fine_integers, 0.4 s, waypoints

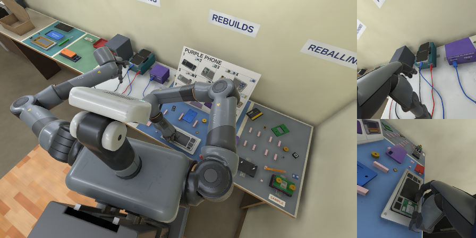R 336 2 24, -2 0 -100, -43 -90 1, 14, tips 17 25 108, 26 67 109, 6 44 75, -13 40 66. L 580 360 142, -1 0 -100, -93 -37 1, 96, tips 17 13 122, 29 -106 123, 6 -107 125, -18 -107 121. Base. Camera -36 -150 843, 51 14 -85, 28 -96 1
33619,188,2374,30576,-6893,-375,1395,1713,2483,10776,2575,6665,10936,560,4392,7463,-1313,4042,6623,58029,35985,14188,25884,-17644,-90,9600,1686,1264,12196,2906,-10598,12349,560,-10690,12459,-1799,-10703,12099,0,0,0

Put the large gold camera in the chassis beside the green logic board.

33529,-5651,4676,28420,-13162,-304,931,1715,2760,10776,2492,6350,10935,560,4394,7477,-1312,4014,6667,58019,35939,14206,25887,-17646,-91,9600,1684,1264,12196,2906,-10598,12349,560,-10690,12459,-1799,-10703,12099,1,0,2
